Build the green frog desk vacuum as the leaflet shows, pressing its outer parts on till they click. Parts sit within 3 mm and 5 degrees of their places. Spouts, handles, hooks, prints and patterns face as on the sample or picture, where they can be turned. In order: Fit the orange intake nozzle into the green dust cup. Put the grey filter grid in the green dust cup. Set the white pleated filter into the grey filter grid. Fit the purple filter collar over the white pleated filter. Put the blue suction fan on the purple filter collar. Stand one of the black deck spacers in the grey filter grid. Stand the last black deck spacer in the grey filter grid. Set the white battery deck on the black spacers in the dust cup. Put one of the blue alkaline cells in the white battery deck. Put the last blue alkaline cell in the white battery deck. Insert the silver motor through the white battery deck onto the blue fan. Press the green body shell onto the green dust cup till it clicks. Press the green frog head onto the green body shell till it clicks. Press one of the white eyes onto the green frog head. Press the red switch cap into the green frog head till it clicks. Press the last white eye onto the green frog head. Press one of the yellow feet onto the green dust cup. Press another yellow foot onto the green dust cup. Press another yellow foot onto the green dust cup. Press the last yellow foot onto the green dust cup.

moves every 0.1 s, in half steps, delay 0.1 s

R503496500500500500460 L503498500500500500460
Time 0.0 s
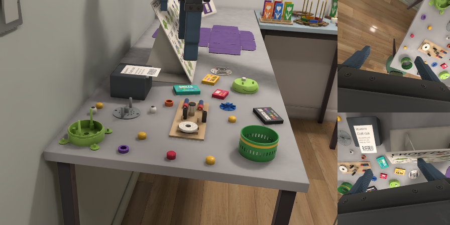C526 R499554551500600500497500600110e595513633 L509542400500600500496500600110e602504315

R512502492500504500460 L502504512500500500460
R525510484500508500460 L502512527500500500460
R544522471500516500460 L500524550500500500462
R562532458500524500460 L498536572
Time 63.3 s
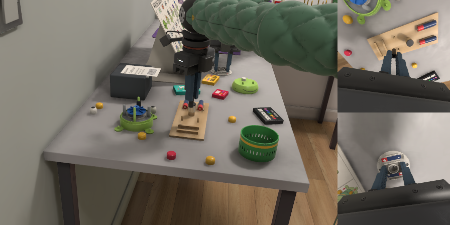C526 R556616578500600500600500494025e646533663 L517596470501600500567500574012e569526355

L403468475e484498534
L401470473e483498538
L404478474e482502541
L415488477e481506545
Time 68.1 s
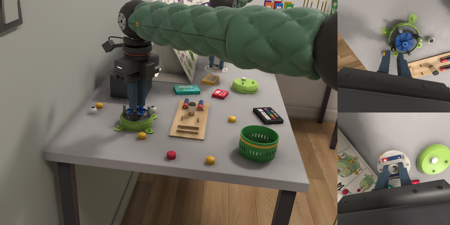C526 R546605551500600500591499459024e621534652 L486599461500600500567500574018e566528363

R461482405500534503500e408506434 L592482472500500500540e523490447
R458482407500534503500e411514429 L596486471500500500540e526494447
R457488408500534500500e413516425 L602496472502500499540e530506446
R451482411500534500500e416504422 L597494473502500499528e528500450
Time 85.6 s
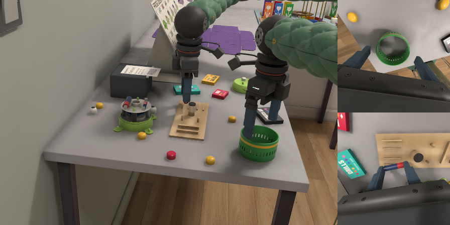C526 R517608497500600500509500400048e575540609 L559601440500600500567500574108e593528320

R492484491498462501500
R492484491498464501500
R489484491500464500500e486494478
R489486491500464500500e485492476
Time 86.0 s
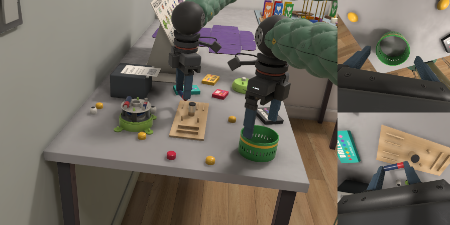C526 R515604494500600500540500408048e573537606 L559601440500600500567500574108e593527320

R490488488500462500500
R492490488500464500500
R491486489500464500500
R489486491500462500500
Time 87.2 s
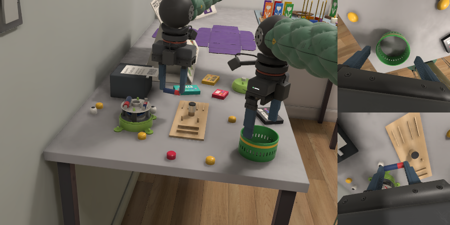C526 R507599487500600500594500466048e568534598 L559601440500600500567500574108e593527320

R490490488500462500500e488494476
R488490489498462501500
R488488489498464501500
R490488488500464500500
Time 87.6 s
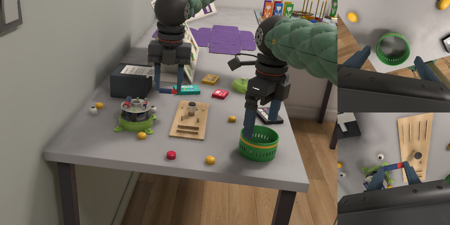C526 R504597484500600500600500494048e566532595 L559601440500600500567500574108e593528320

R490490488500462500500
R488490489500462500500
R489490491500464500500
R490490488500464500500
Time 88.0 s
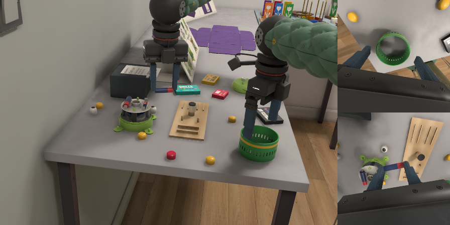C526 R501595481500600500597500523048e565531591 L559601440500600500567500574108e593528320

R488492489500464500500
R488492489500462500500
R490490488498462501500
R490490488500464503500
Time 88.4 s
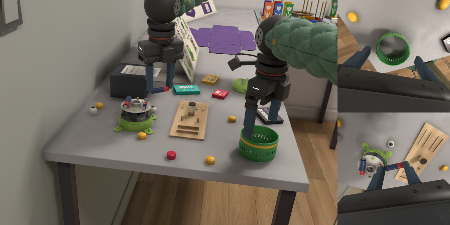C526 R498594478500600500587500549048e563531588 L559601440500600500567500574108e593528320

R488492489501464502500
R488492489500462500500
R488492489500464500500
R488492489500464500500
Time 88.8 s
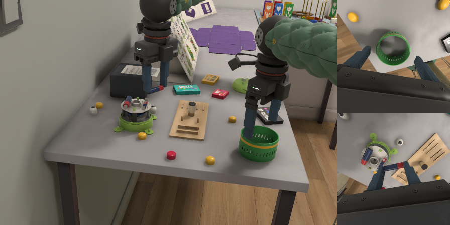C526 R495593475500600500570500571048e562530584 L559601440500600500567500574108e593528320

R490494488500462500500
R488494489498462501500
R488494489498464501500
R488498489500464500500
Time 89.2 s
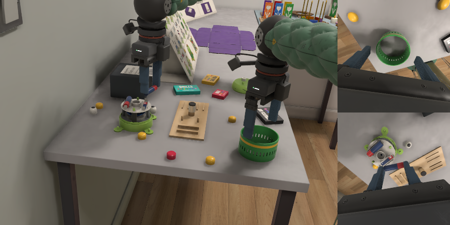C526 R492592472500600500544501590048e560530580 L559601440500600500567500574108e593528320

R488500489500464500500
R489504491500464500500
R494508492501464502500
R497514497501474502500
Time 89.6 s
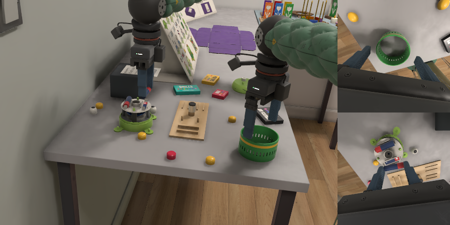C526 R489594470500600500521500598048e559530577 L559601440500600500567500574108e593528320

R500514500498484501500
R501508502
hold
R504498502
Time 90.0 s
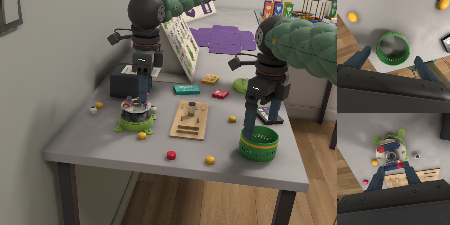C526 R489596469499600500510501599048e559532576 L559601440500600500567500574108e593528320

hold
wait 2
R501496504
hold
hold
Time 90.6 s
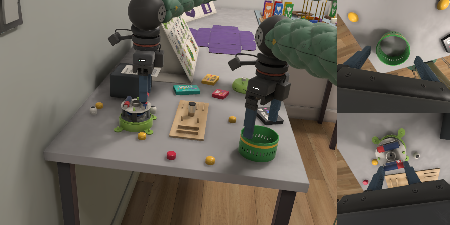C526 R489596470499600500510500599048e559532576 L559601440500600500567500574108e593528320

hold
R503498500500498500500
R502498499500496500500
R502500499
R502502499
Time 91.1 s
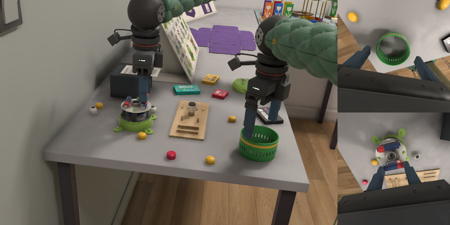C526 R489597469500600500509500600048e559532576 L559601440500600500567500574108e593528320

R503504500e496504485
R503506500
R501506502
R501508502
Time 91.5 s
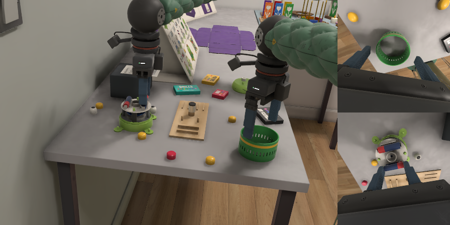C526 R489598469500600500509500600048e558532575 L559601440500600500567500574108e593528320

R503508503
R503512503
R501516502
R501518502
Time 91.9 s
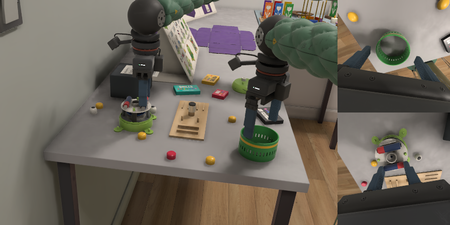C526 R489599469499600500509500600048e558532575 L559601440500600500567500574108e593528320

R503514503
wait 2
R503506503
R503500503500500500512
R504498502
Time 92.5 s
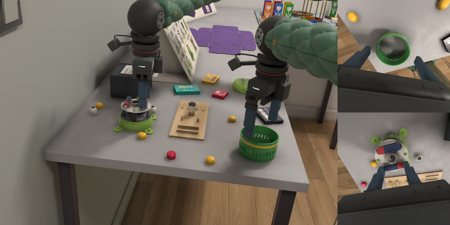C526 R489600469500600500508500600048e558533575 L559601440500600500567500574108e593528320

hold
hold
R503494503
R504480502500502500500
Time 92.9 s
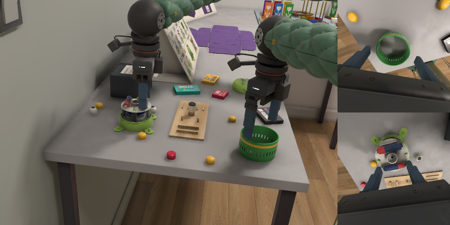C526 R489600469500600500509500600060e558533575 L559601440500600500567500574108e593528320

R511468504500506500500
R533464514500512500500
R557470527499520498500
R578482536499526498500
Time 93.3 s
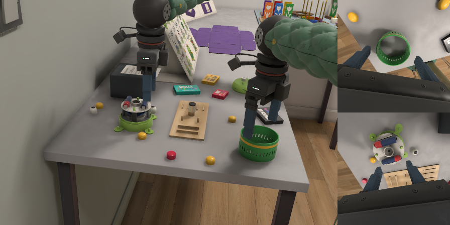C526 R494595471500600500515500599060e559530578 L559601440500600500567500574108e593528320

R588494539500528500477
R588504539500528500500
R586512537500528497500
R570520530500524497500
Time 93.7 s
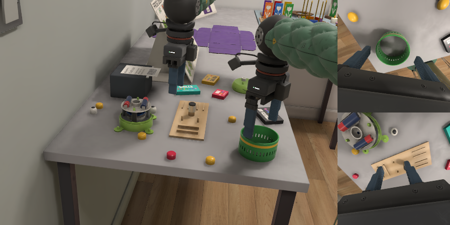C526 R512594479499600500535501593041e565530592 L559601440500600500567500574108e593528320

R553526523500520500500
R533528514500514500500
R515524506
R504514502500502500500
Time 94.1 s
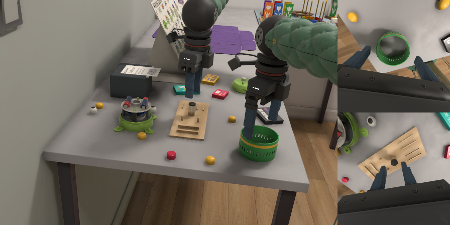C526 R522600483500600500547500588037e569533599 L559601440500600500567500574108e593528320

hold
hold
hold
R503512500
R503526500e495516488
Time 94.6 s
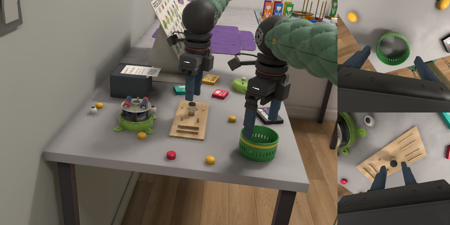C526 R522602483500600500548500588037e569534600 L559601440500600500567500574108e593528320

R503530500e495516488
R503522503
R504512502
R503502500500500500500
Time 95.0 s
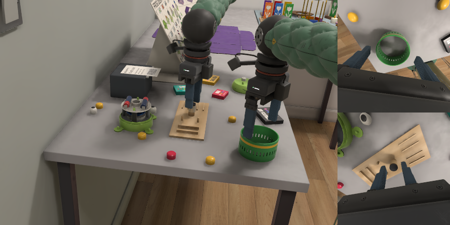C526 R522608483500600500548500588037e569537599 L559601440500600500567500574108e593528320

hold
R501496502500500500464
hold
R501498502
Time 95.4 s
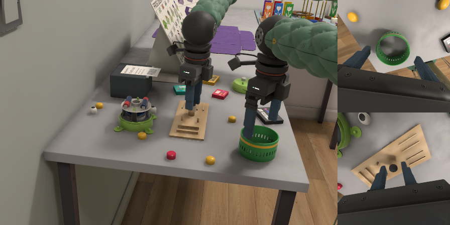C526 R522608483500600500548500588037e569537599 L559601440500600500567500574108e593528320

hold
hold
hold
R500480500500500500507 L502510499
R496462498 L503522497
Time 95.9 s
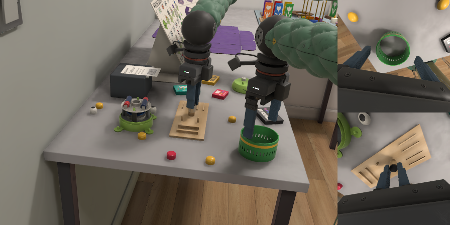C526 R522608483500600500548500588019e569537599 L559601440500600500567500574108e593528320

R478448492 L503528497
R456444485 L503528500
R435448476 L501526502
R421454472 L501520502500500500497
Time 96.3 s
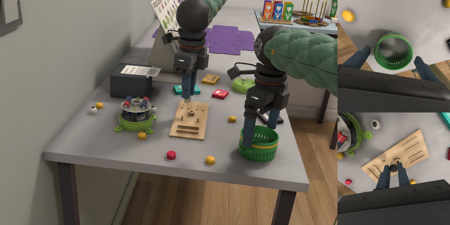C526 R516599481500600500548500588019e567533596 L559607440500600500567500574108e594531320

R415460470 L501510502
R415466470 L501502502500500500497
R416474472
R421482475 L503498500498500501497
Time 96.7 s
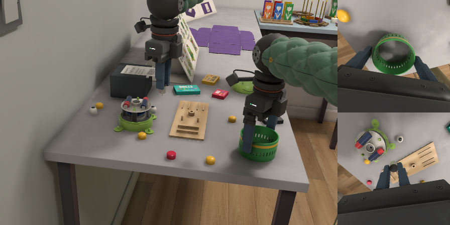C526 R496590474501600500548499588019e560529580 L559610440500600500567500574102e593533321

R440500482e481502440
R461516488 L503496503500500500497
R483524496
R497526503 L503496503500500500497
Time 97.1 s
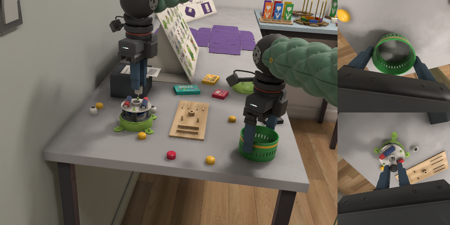C526 R484592469500600500548500588019e558529573 L559610439500600500567500574096e593533321

R503514503
L501498502500500500497
hold
L501498502500500500497
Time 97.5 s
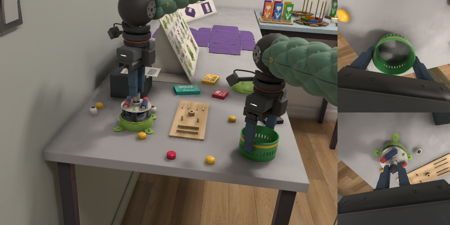C526 R484595470500600500548500588019e558530573 L559610440500600500567500574090e593533321

R501498502
R501498502500500500490 L501496502500500500497
R501500504
R501502504
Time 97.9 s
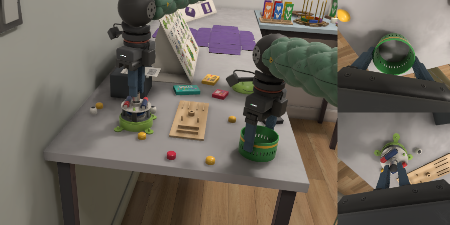C526 R483595469500600500548500588019e558530573 L559610439500600500567500574088e593533321

R501504504
R501506502 L503498503500500500497
hold
R504500499
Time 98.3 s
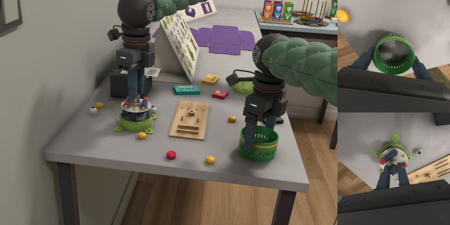C526 R483596470500600500548500588019e558531573 L559610439500600500567500574088e593533321

R506500500
R505500503
R502500506
R500502506
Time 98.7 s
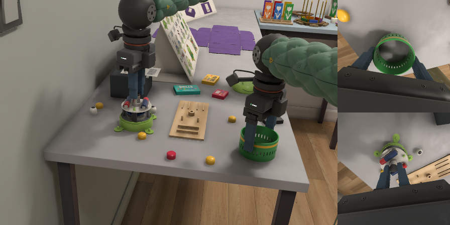C526 R484596470500600500548500588019e558531573 L559610440500600500567500574087e593533321

R500504503
R500506500
R503510500
R503514503
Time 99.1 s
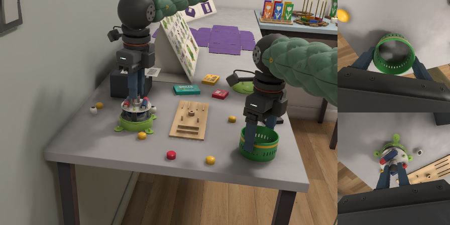C526 R483596470500600500548500588019e558531572 L559610440500600500567500574087e593533321

R503516503
R501516502
R501514502
R501514502
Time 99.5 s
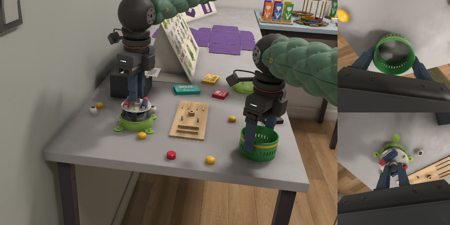C526 R483598470500600500548500588019e558532572 L559610440500600500567500574087e593533321

hold
hold
R503506503500500500507
R503500503500500500510 L501496502
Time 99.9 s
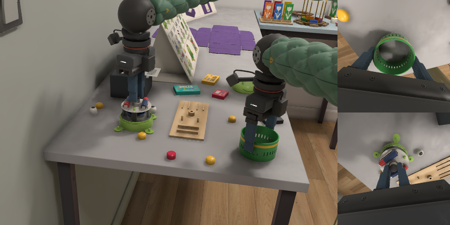C526 R483599470500600500548500588019e558533572 L559610440500600500567500574087e593533321

R503500503500500500506 L501494502
hold
R503494500 L503492503
R504490502 L503492503
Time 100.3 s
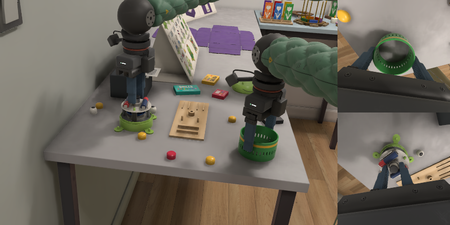C526 R483599470500600500548500588025e558533572 L559610439501600500567500574087e593533321

R507478505500504500500 L501492502
R512466511500506500500 L500490503
R533466527500512500500 L500490503
R557474546500520500540 L500490503
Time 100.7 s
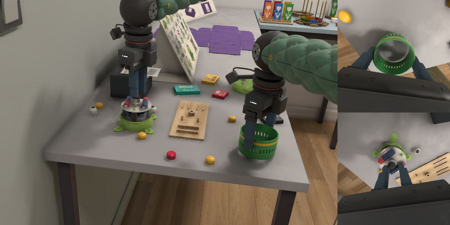C526 R487594472500600501552499585025e559530577 L559609440501600500567500574087e593532321

R573484559498524501540 L500488503e494494508
R582492566500528500540 L500488503
R587498568499528498540 L500488503
R583502564499528498540 L494486505
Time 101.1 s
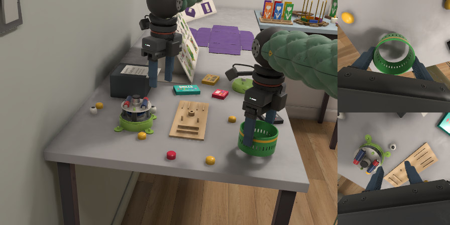C526 R501592484499600500566500575063e564529591 L558607440500600500567500574087e593530321

R585504567499528498537 L468472514
R585506567500528497500 L438458526
R582506566502528499500e544504568 L421458533498500501500
R585506567502528499500e549504571 L412464538
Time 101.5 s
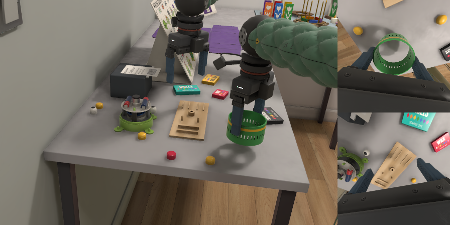C526 R519593498500600500580500560108e574530609 L549600444501600500567500574087e590528324

R585504567499528498500e554508570 L407468539
R585504564499528498500e554508564 L410472537
R585504564502526499500 L410472537
R585504564502526499500 L408472536e456494569
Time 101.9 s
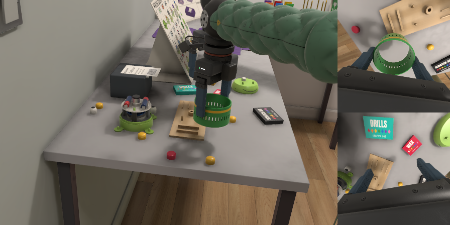C526 R538595512500600500591500541108e587530626 L529594452501600499567500574087e581525336

R585504564500528500500 L406472538e457494570
R587506565500528500500 L406474538e458496575
R584506565500528497500e573506559 L408474536e461496575
R580514561500526497500e571508550 L411478534
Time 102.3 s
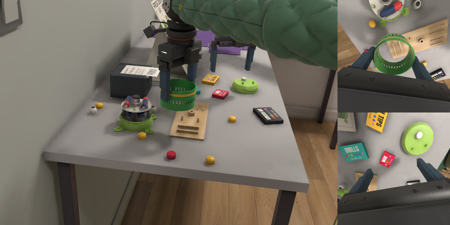C526 R556597527499600500598501521108e604531641 L508589461501600499567500574087e572522350

R568516550500524500500e563508541 L411478534
R560526541500520500500e555512534 L415492533
R538526526502514499500 L430506525
R516522510502508499500 L447512518
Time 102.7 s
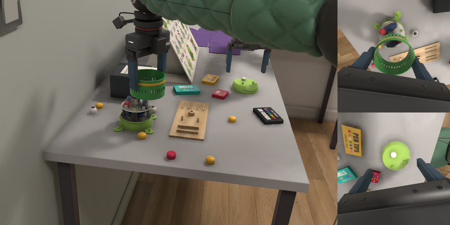C526 R570601537500600499600500505108e619533651 L488586469501600499567500574087e565522365

R506514500500504500500 L474526506
R503502497 L494526500
L504514499
hold
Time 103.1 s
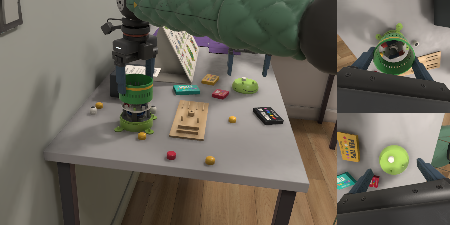C526 R571604538500600500600500502108e621534653 L483592470500600500567500574087e563525372

hold
hold
R502498499
hold
R502498496 L503496495
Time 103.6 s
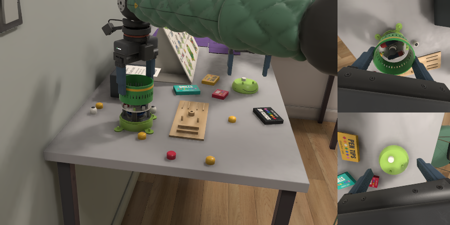C526 R571604538500600499600500502108e622534653 L483592471500600499567500574087e563525372

R503498495 L504496492
L502496493
R502496496
hold
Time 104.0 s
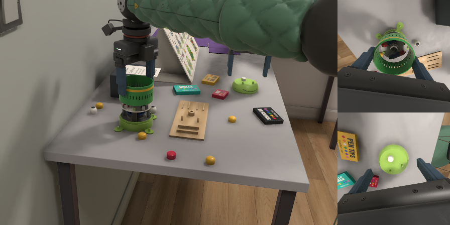C526 R571605538500600500600500502108e621534652 L483592470500600500567500574087e563525371

hold
L503510497
L504524499
L504532499
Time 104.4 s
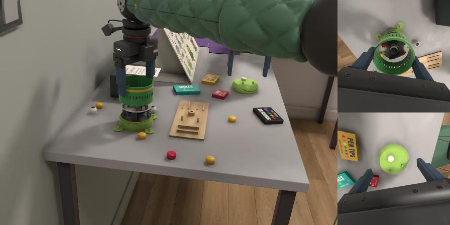C526 R571604538500600499600500502108e621534652 L483593470500600499567500574087e563526371

L503532497
L503528497e494520518
L502522499e494514518
L502510499
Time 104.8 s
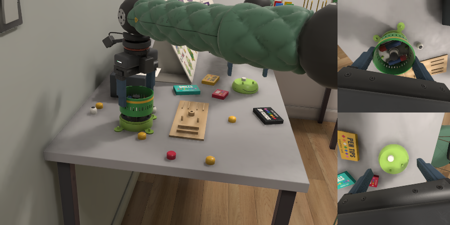C526 R571604538500600500600500502108e621533652 L484600470500600499567500574088e563529371

hold
L502492499
L504498499500500500507
hold
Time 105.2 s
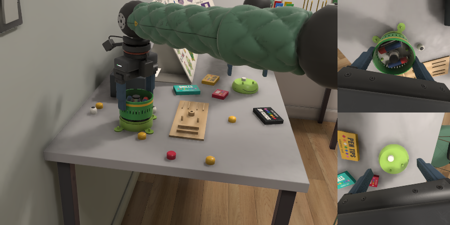C526 R571604538500600499600500502108e621534652 L483602470500600499567500574089e563530372

L502496499
hold
L502494499
hold
L503496500
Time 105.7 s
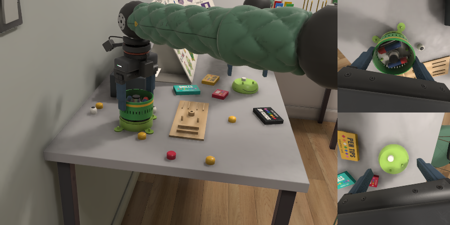C526 R571604538500600500600500502108e621534652 L483602470500600499567500574089e563530372

hold
hold
L499500496505500496490
L498504494508500494500
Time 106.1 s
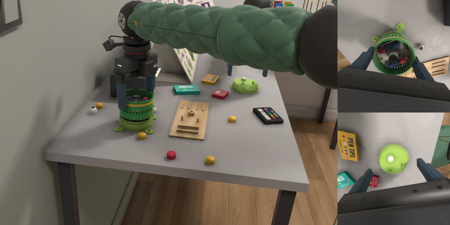C526 R571604538500600499600500502108e621534652 L484602470500600500567500574089e563530372

L499504496
L503504497
hold
L504500499
